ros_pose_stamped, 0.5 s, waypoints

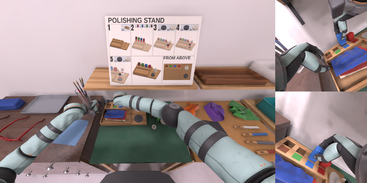R 603 138 98, 14 20 -97, 99 -6 13, 15, tips 12 24 104, 19 50 105, 5 52 105. L 517 255 113, 17 -27 -95, -99 -5 -16, 37, tips 13 -15 105, 18 -64 105, 3 -64 106. Base. Head 0 37. Camera 142 2 641, 72 0 -70, 0 -100 0
right_pose: {position: {x: 0.6034, y: 0.1378, z: 0.0979}, orientation: {x: -0.719, y: -0.684, z: -0.120, w: 0.021}}
right_gripper: {position: 0.0147}
right_thumb: {thumb_x: 0.0121, thumb_y: 0.0236, thumb_z: 0.1042}
right_index: {index_x: 0.0189, index_y: 0.0498, index_z: 0.1055}
right_middle: {middle_x: 0.0047, middle_y: 0.0519, middle_z: 0.1051}
left_pose: {position: {x: 0.5173, y: 0.2550, z: 0.1131}, orientation: {x: 0.708, y: -0.687, z: 0.158, w: 0.038}}
left_gripper: {position: 0.0367}
left_thumb: {thumb_x: 0.0126, thumb_y: -0.0146, thumb_z: 0.1046}
left_index: {index_x: 0.0181, index_y: -0.0636, index_z: 0.1051}
left_middle: {middle_x: 0.0035, middle_y: -0.0643, middle_z: 0.1056}
base: {forward: 0.0000, left: 0.0000, turn_left: 0.000}
head: {pan: -0.002, tilt: 0.650}

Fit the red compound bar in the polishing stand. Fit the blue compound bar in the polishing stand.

right_pose: {position: {x: 0.6074, y: 0.1378, z: 0.0979}, orientation: {x: -0.719, y: -0.684, z: -0.124, w: 0.020}}
right_gripper: {position: 0.0003}
right_thumb: {thumb_x: 0.0162, thumb_y: 0.0474, thumb_z: 0.0951}
right_index: {index_x: 0.0166, index_y: 0.0293, index_z: 0.0958}
right_middle: {middle_x: 0.0040, middle_y: 0.0443, middle_z: 0.1015}
left_pose: {position: {x: 0.5168, y: 0.2540, z: 0.1135}, orientation: {x: 0.708, y: -0.687, z: 0.159, w: 0.038}}
left_gripper: {position: 0.0365}
left_thumb: {thumb_x: 0.0125, thumb_y: -0.0148, thumb_z: 0.1046}
left_middle: {middle_x: 0.0035, middle_y: -0.0642, middle_z: 0.1056}
base: {forward: -0.0004, left: 0.0000, turn_left: 0.000}
